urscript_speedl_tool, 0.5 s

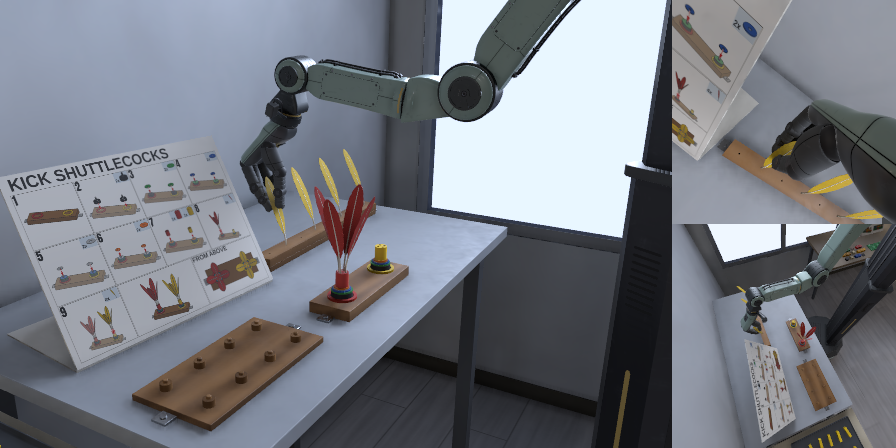R -126 386 1320, 26 95 -18, -83 32 46, 0, tips 21 43 149, 31 62 150, 9 62 150, -13 49 75. Base. Camera 1344, 0 31 95, 100 -1 0

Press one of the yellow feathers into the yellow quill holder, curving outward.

speedl(in_tool([0.000, 0.000, 0.000, 0.00, 0.00, 0.00]), a=5)
rq_move(208)
set_thumb([-0.002, -0.019, 0.000])
set_index([0.000, 0.029, 0.002])
set_middle([0.000, 0.026, 0.000])
set_ring([0.000, -0.002, 0.006])
set_base([0.000, 0.000, 0.000])
